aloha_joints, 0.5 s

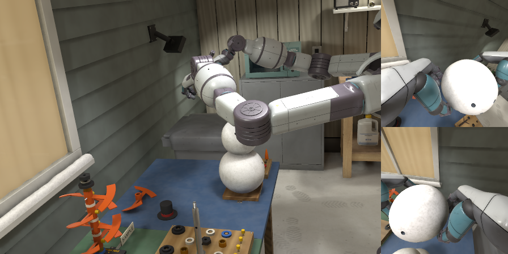R joints 94 17 -58 67 77 -69 33, 874 94 474, -19 45 -87, 94 35 -2, 64, tips 17 14 153, 29 99 155, 6 98 154. L joints 91 52 -62 91 78 -57 60, 839 214 472, 7 -63 -77, -99 -16 4, 68, tips 18 -13 153, 29 -103 155, 6 -99 154. Torso joints 535. Base. Camera -312 1593 914, 63 -71 -32, -76 -64 -10
[1.589, 0.908, -1.084, 1.589, 1.369, -1.004, 1.044, 0.57, 0.018, -0.013, 0.153, 0.029, -0.103, 0.155, 0.006, -0.099, 0.154, 1.646, 0.297, -1.006, 1.171, 1.345, -1.196, 0.578, 0.54, 0.017, 0.014, 0.153, 0.029, 0.099, 0.155, 0.006, 0.098, 0.154, 0.535, 0.000, 0.000, 0.000]

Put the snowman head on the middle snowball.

[1.591, 0.901, -1.085, 1.581, 1.371, -1.003, 1.041, 0.43, 0.022, -0.019, 0.153, 0.029, -0.099, 0.155, 0.006, -0.098, 0.154, 1.647, 0.292, -1.006, 1.160, 1.348, -1.194, 0.574, 0.52, 0.021, 0.016, 0.153, 0.030, 0.097, 0.155, 0.006, 0.098, 0.154, 0.535, -0.041, -0.005, 0.039]
